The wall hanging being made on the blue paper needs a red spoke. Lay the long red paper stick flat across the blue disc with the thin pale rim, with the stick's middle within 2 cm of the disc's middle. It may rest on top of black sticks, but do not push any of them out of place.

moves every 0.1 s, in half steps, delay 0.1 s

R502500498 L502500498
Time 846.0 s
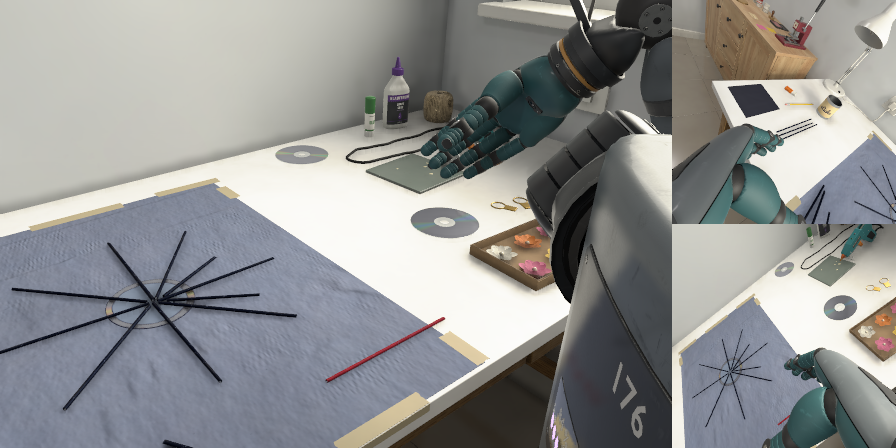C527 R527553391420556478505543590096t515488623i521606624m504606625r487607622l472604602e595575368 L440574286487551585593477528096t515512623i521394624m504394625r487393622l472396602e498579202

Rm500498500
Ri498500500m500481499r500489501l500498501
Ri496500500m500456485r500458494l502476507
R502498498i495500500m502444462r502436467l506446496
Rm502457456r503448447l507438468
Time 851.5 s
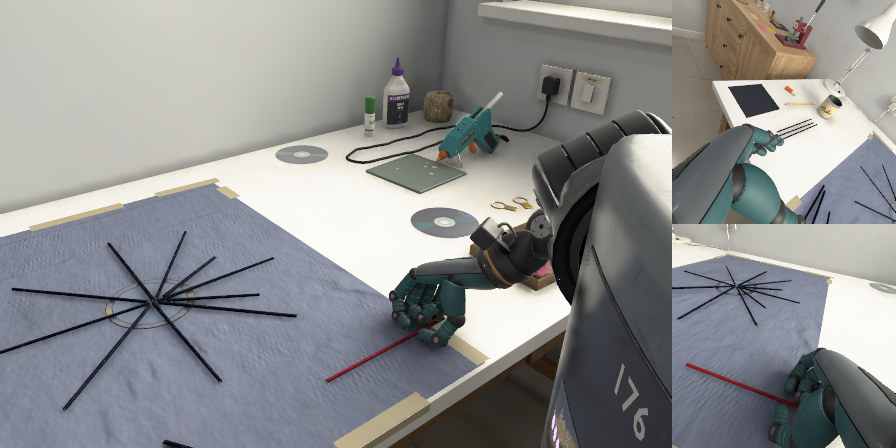C527 R525622399463588471438499578007t518531605i518563607m506543574r490540566l478539560e581600337 L440574286487551585593477528096t515512623i521394624m504394625r487393622l472396602e498579202

R500500500
hold
hold
hold
Rt499504500i500496500
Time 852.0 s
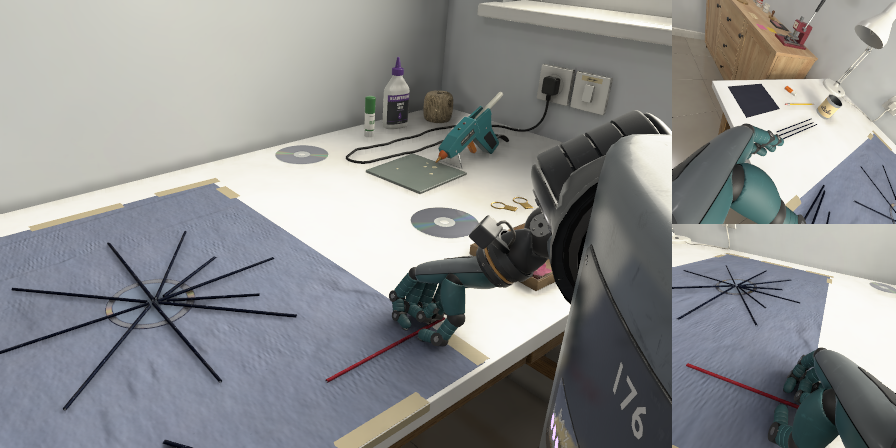C527 R525621399463588471438500578007t518531607i518563608m506543574r490540566l478539560e581600337 L440574286487551585593477528096t515512623i521394624m504394625r487393622l472396602e498579202

Rt500505500i501495500
Ri501495500
Ri501495500
Ri500495500
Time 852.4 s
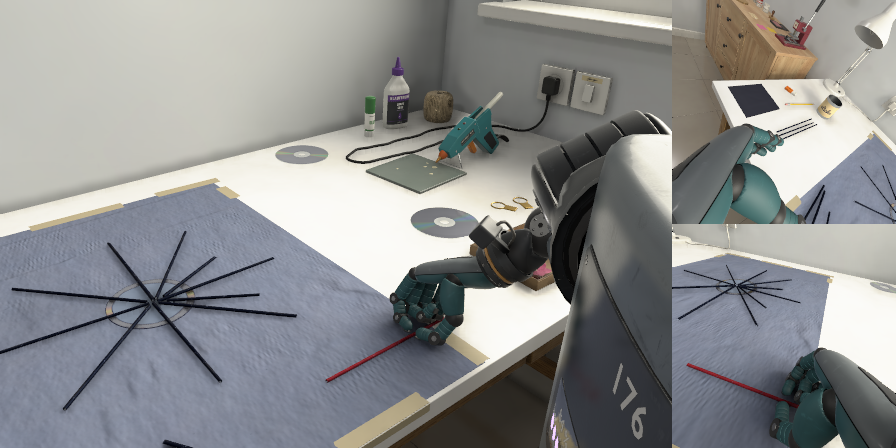C527 R525621399463588471438500578001t518535606i519558608m506543574r490540566l478539560e581600337 L440574286487551585593477528096t515512623i521394624m504394625r487393622l472396602e498579202

R502500500t499501500i500495500
Rt499502500i500495500
Rt499503500
Rt500503500
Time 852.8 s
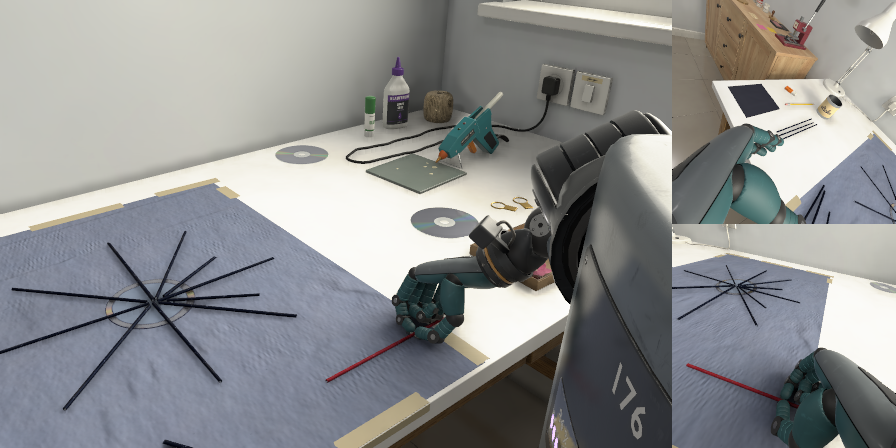C527 R525621399463588471438500578000t518537606i519553608m506543574r490540566l478539560e581600337 L440574286487551585593477528096t515512623i521394624m504394625r487393622l472396602e498579202

Rt500499500i500499499
Rt500501498i501497497m500500499r500500499l501500499
Rt500502498m500500497r500500497l501500497
R502498498t500502499i501497499
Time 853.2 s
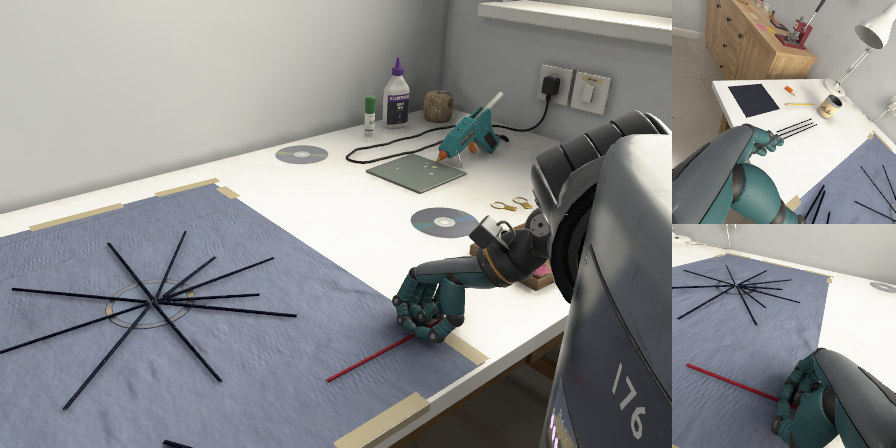C527 R525621399463588471438500578000t518537606i519552608m506543574r490540566l479539559e581600337 L440574286487551585593477528096t515512623i521394624m504394625r487393622l472396602e498579202

R502490498m500500497r500500497
R500482500m500500497r500501498l500501498
R498474502r500501498
R494470501r500501498
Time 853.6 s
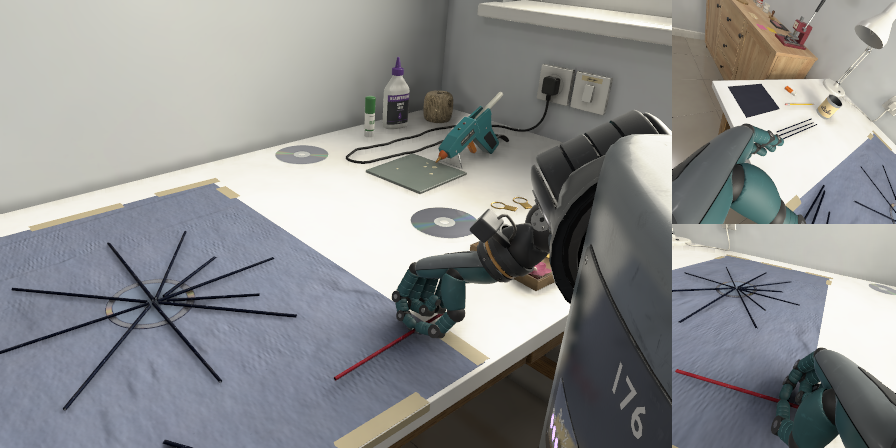C527 R525619399463588471438500578000t518537606i520552608m506543570r490541562l479540556e582599338 L440574286487551585593477528096t515512623i521394624m504394625r487393622l472396602e498579202

R489468502
R487472504
R491484503
R498494500
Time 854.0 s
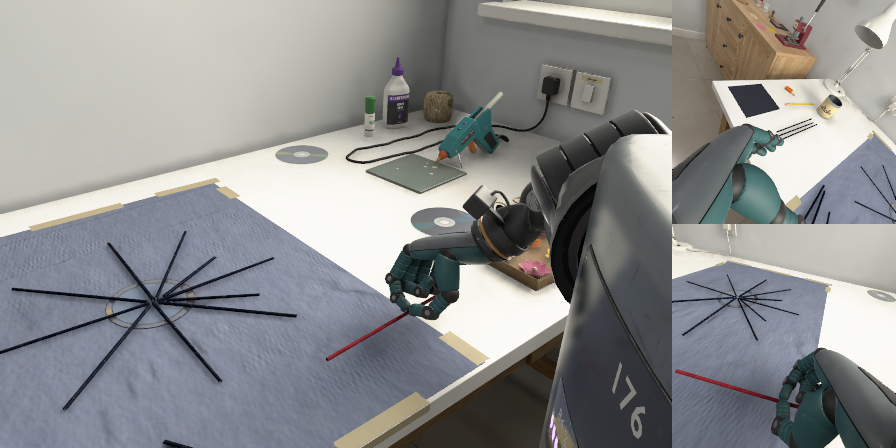C527 R523613400463588471438500578000t518537606i520552608m506543569r490541561l479540555e582599342 L440574286487551585593477528096t515512623i521394624m504394625r487393622l472396602e498579202

hold
hold
R479486506497500504500
R452470516495498507500
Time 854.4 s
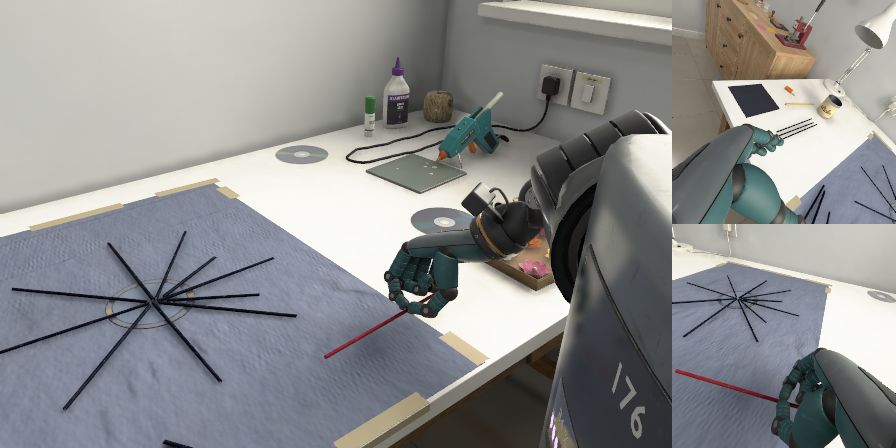C527 R522612400463588470438500578000t518537606i520552608m506543569r490541561l479540555e582599343 L440574286487551585593477528096t515512623i521394624m504394625r487393622l472396602e498579202

R431462524492498513500
R415464529489498514500
R407468532487496514500
R405474532490496512500
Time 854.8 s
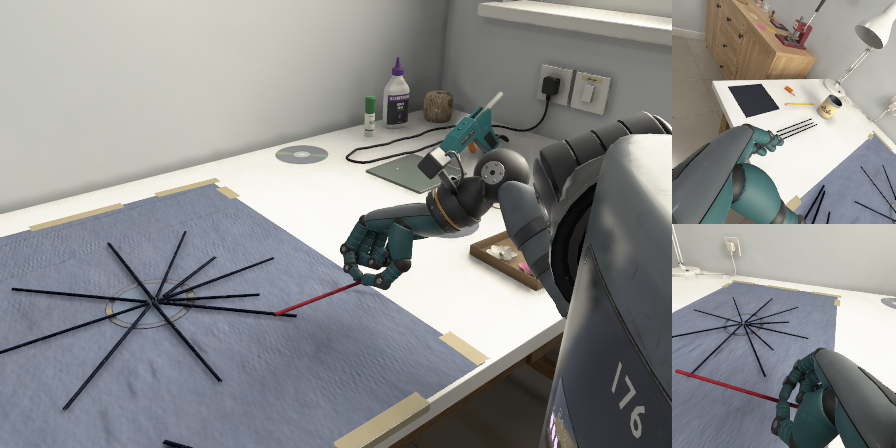C527 R505604405456582463436500577000t518537606i520552608m506543569r490541561l479540555e575599356 L440574286487551585593477528096t515512623i521394624m504394625r487393622l472396602e498579202

R403480531494498511500
R401486531497498508500e429492554
R399492530500498502500e428486552
R399496530504498499500t501504499i500497498m500500499l500500499
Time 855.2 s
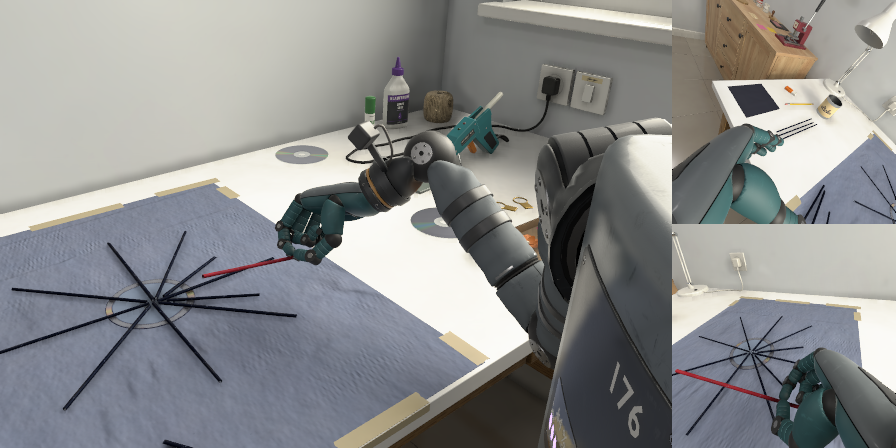C527 R483601413452577457434500575000t518537606i520552608m506543569r490541561l479540555e561597370 L440574286487551585593477528096t515512623i521394624m504394625r487393622l472396602e498579202

R399502530509498494500m500501498r500500499
R397510530510498490500t501504498
R399520528512498488500r500501499l500500499
R406528528517498487500m500500499
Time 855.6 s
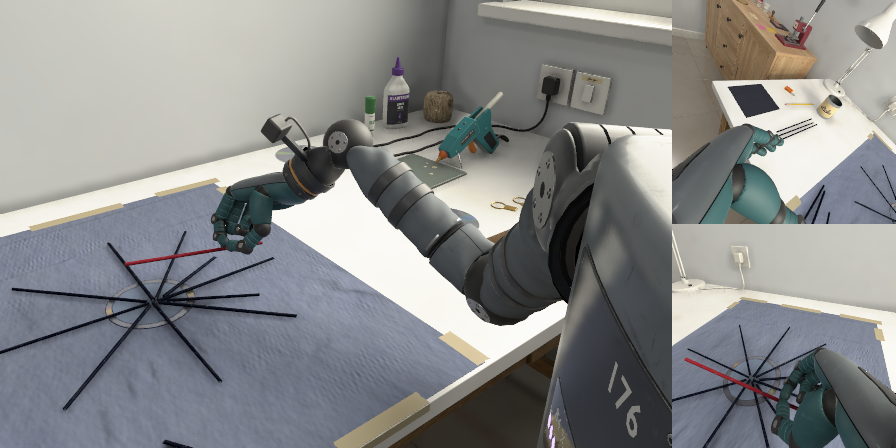C527 R460603420459582460432501573000t518537607i519552608m506544567r490541560l478540555e546591382 L440574286487551585593477528096t515512623i521394624m504394625r487393622l472396602e498579202

R421534522517500487500
R438538517514500488500
R460536509512498492500
R477530502
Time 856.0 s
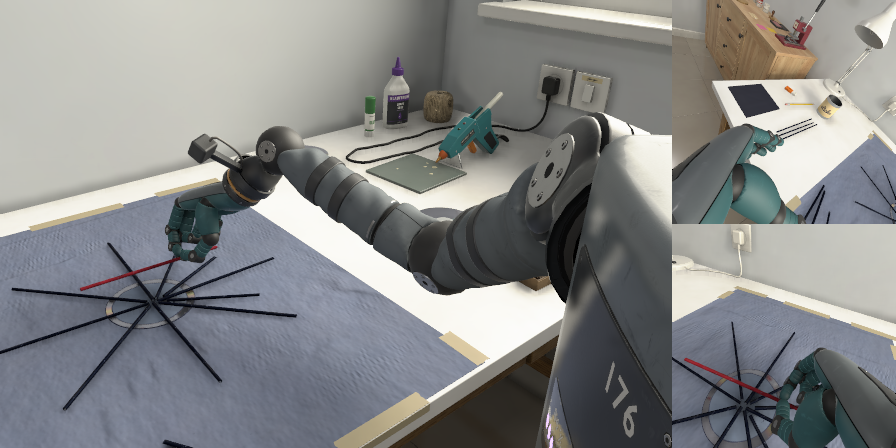C527 R444611425468589468431501572000t518537606i519552608m506544566r490542560l478540554e531584386 L440574286487551585593477528096t515512623i521394624m504394625r487393622l472396602e498579201

R490526498
R498520498502500500500t500503499
R501516496m500500501
R503514496
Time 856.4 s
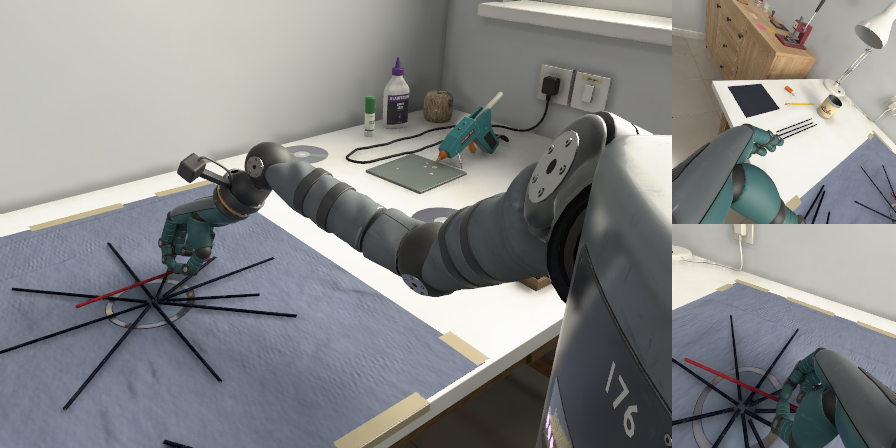C527 R442616426469590469430500572000t518537607i519552608m506544566r490542560l478540554e528584385 L440574286487551585593477528096t515512623i521394624m504394625r487393622l472396602e498579201

R503512496r500499501l501500501
R502508498
hold
R500500498
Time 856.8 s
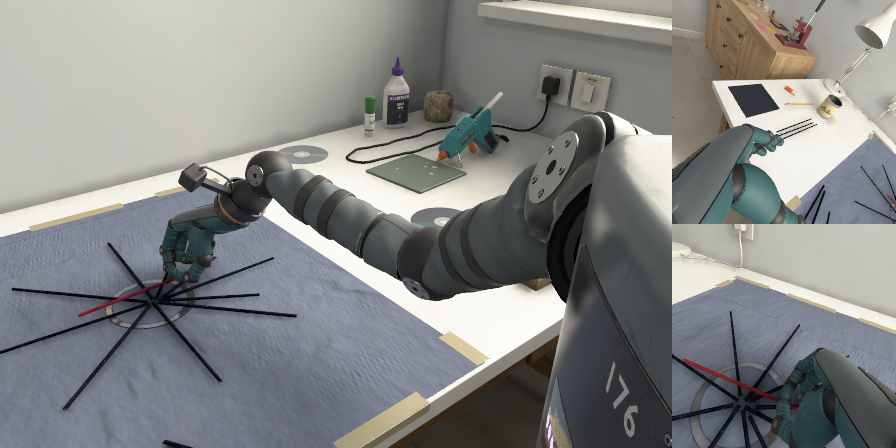C527 R442619426469590469430500572000t518537607i519552608m506544567r490541560l479540555e528584384 L440574286487551585593477528096t515512623i521394624m504394625r487393622l472396602e498579201

R501500496
hold
hold
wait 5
Rt500501499i500499499
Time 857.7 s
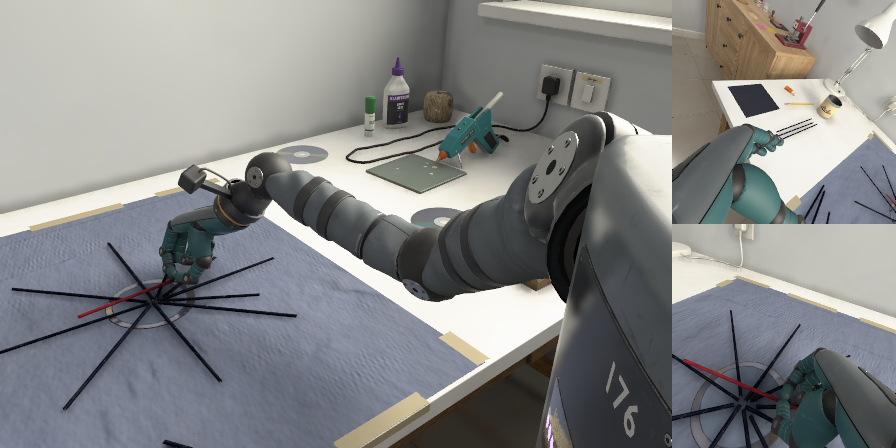C527 R442619425469590470430500572000t518537607i519552608m506544567r490541560l479540555e528585384 L440574286487551585593477528096t515512623i521394624m504394625r487393622l472396602e498579201

Rt499500500i500499500
Rt500499500i500501500
Rt500498500i500502500
Rt501497500i500503500
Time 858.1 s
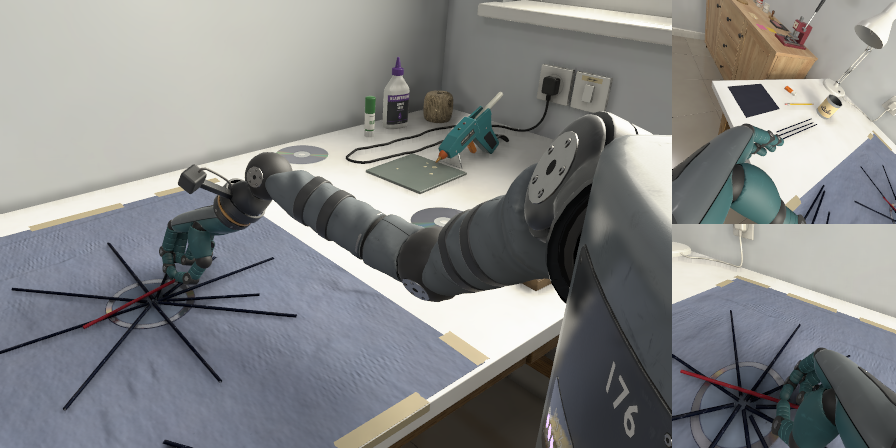C527 R442619425469590470430500572000t518537607i519552609m506544567r490541560l479540555e528585384 L440574286487551585593477528096t515512623i521394624m504394625r487393622l472396602e498579201

Rt500493502i499509500m500500502r500500502l500500502
Rt500495500m500499504r500499503l500499502
Rt500498499m500499505r500499504l500499503
Rt500501499
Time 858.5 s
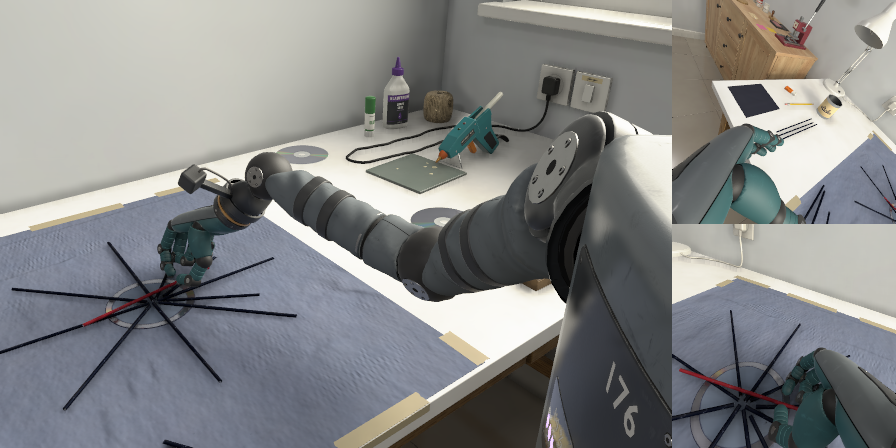C527 R442619425469590470430500572006t518531607i518560608m506544570r491540563l479540557e528584384 L440574286487551585593477528096t515512623i521394624m504394625r487393622l472396602e498579201

Ri500501499m500500502l500500502
R503492496t500499500i500502499m500500502r500500502l500500502
R503484496
R505470497t499495501i499505500
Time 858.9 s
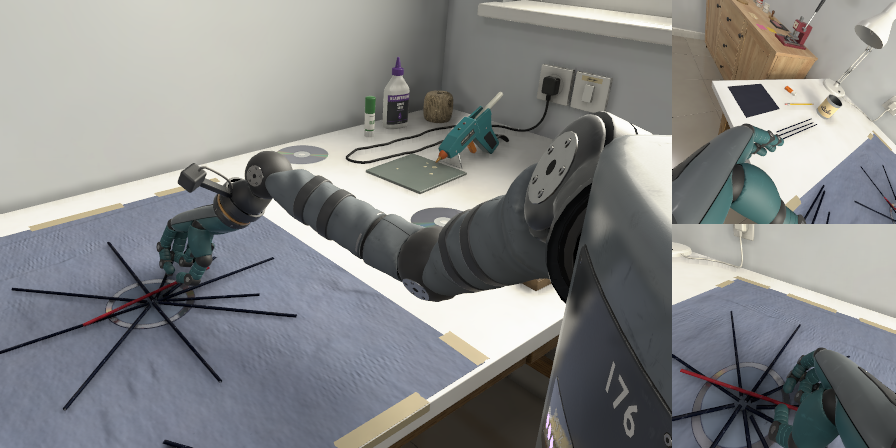C527 R442618425469590470430500572006t518532606i518563608m506543573r491540566l479539559e528584384 L440574286487551585593477528096t515512623i521394624m504394625r487393622l472396602e498579201

R507454495498500502500t499490500i499510500
R514438490495500507500t499491499i498511500
R524426482490500512500t499492500
R533420474485500514500t499496500i499503500
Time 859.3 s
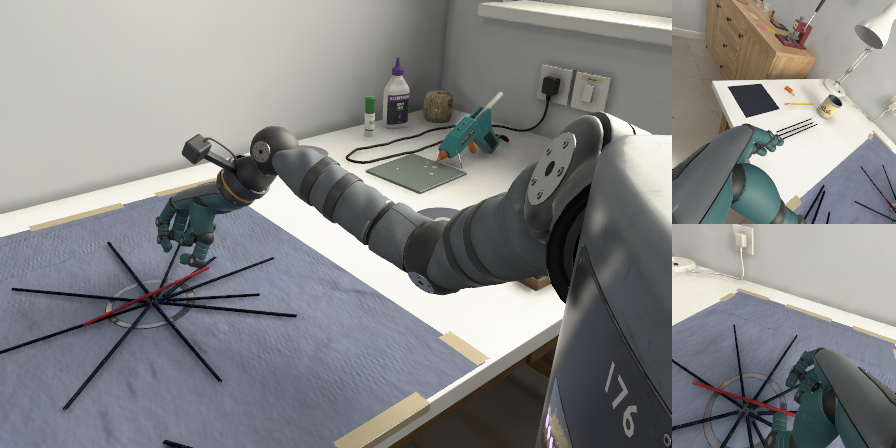C527 R444607424466588467430499572021t517522606i517573608m506543574r491540566l479539560e530583385 L440574286487551585593477528096t515512623i521394624m504394625r487393622l472396602e498579201

R543424465483500517500
R552436459483498517500
R560450452483498515500
R556464451488498512500
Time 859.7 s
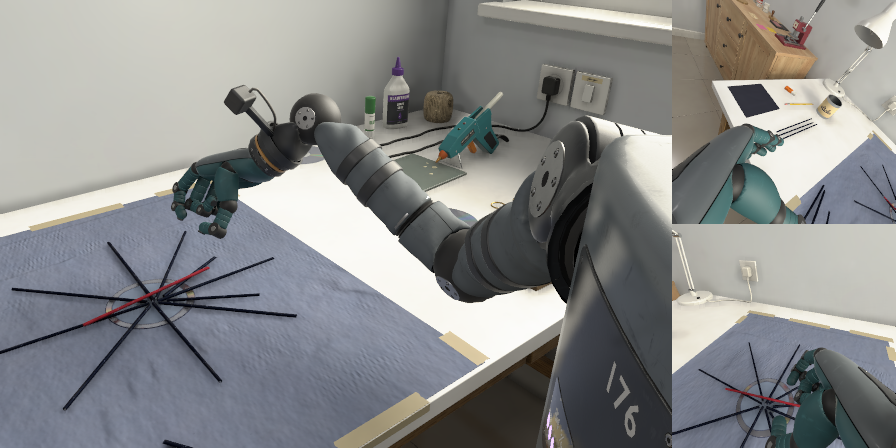C527 R453592416455579458431499572024t516519606i516574608m506543574r491540566l479539560e538586385 L440574286487551585593477528096t515512623i521394624m504394625r487393622l472396602e498579201

R544480459493498507500
R529492475
R512498488
hold
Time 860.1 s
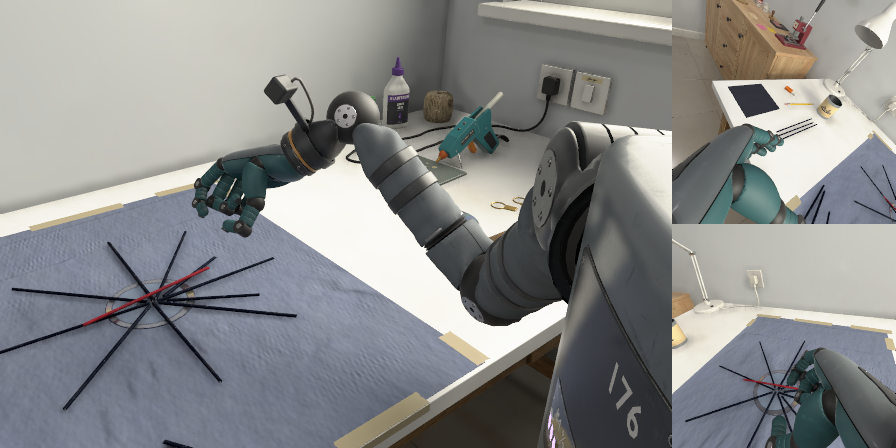C527 R461588409452575454430499572024t516519606i516574608m506543574r491540566l479539560e545591381 L440574286487551585593477528096t515512623i521394624m504394625r487393622l472396602e498579202

hold
hold
hold
hold
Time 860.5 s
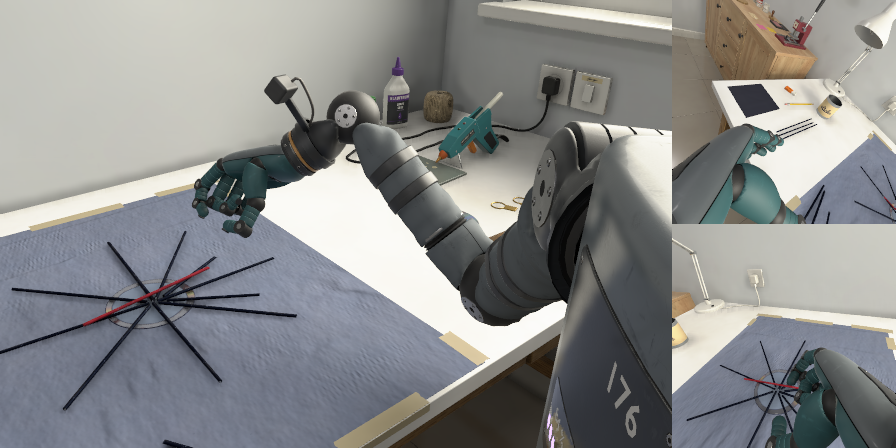C527 R461588409452575454430500572024t516519606i516574608m506543574r491540566l479539560e545591381 L440574286487551585593477528096t515512623i521394624m504394625r487393622l472396602e498579202

hold
R502498498
hold
hold
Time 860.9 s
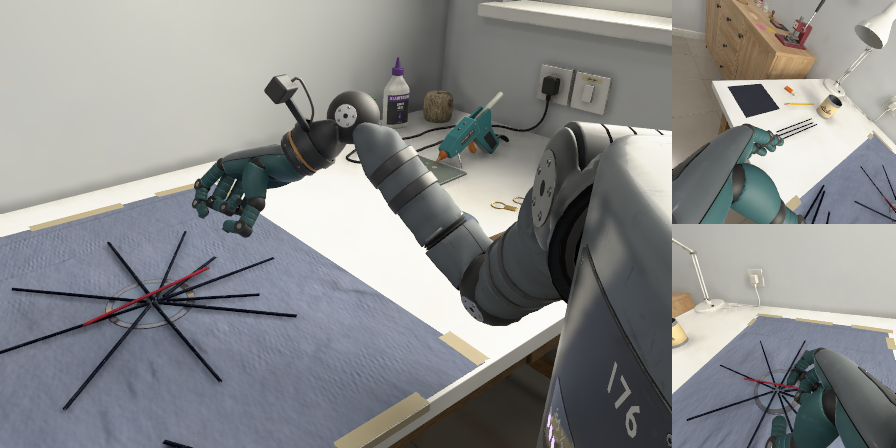C527 R461588409452575454430500572024t516519606i516574608m506543574r491540566l479539560e545591381 L440574286487551585593477528096t515512623i521394624m504394625r487393622l472396602e498579202

hold
hold
hold
hold
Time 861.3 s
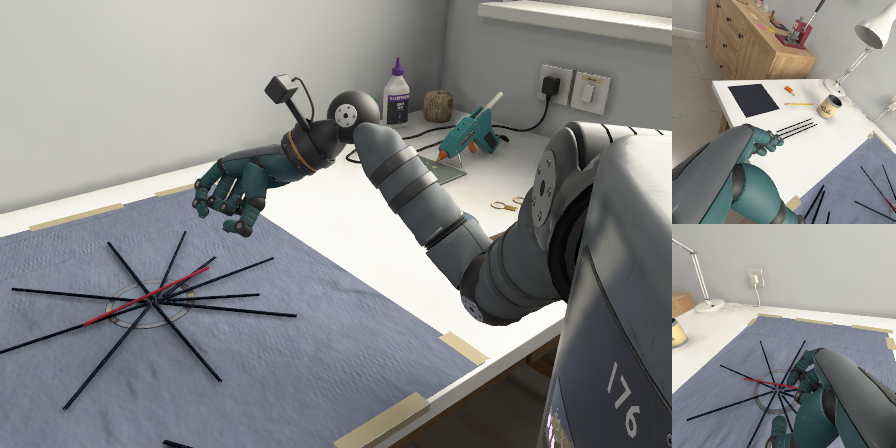C527 R461588409452575454430500572024t516519606i516574608m506543574r491540566l479539560e545591381 L440574286487551585593477528096t515512623i521394624m504394625r487393622l472396602e498579202

done
